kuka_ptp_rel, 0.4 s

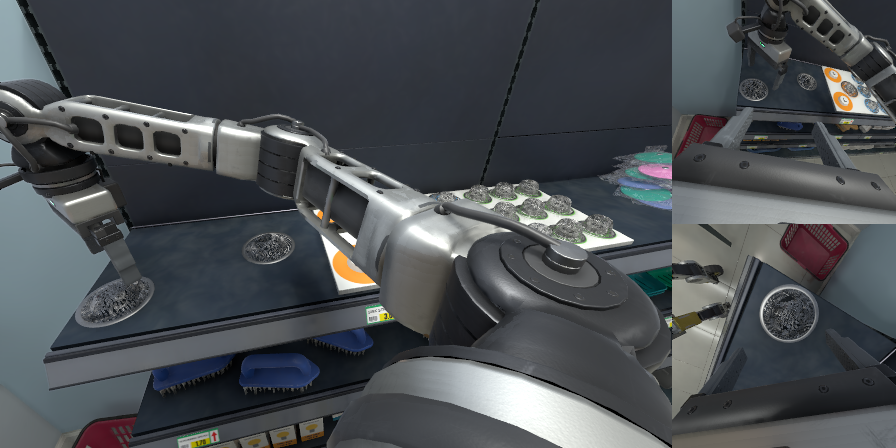R joints 91 27 -76 70 -94 104 135, 544 -169 1101, -1 0 -100, 100 -6 -1, 110. L joints 97 45 -67 129 -93 58 38, 374 -5 1247, 38 -73 -57, -84 -53 12, 83. Torso joints 479. Base. Head -58 33. Camera 88 -75 1372, 45 -71 -54, -85 -53 0

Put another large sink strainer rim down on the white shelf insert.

R: PTP_REL {A1 0.56, A2 -3.94, A3 -0.43, A4 -4.97, A5 -0.57, A6 -0.40, A7 -1.03}
L: PTP_REL {A1 -0.09, A2 0.15, A3 0.04, A4 0.00, A5 0.09, A6 -0.06, A7 -0.17}
